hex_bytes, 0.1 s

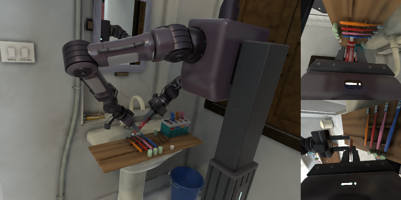R 25 441 984, -60 71 -37, 57 70 42, 9. L -23 477 952, 59 71 39, -56 0 83, 36. Base. Camera 623, 4 31 95, 99 -11 0

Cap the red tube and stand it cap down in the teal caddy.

7F482F76D8328087A9EE17FE8067B0800800800ACD800800800
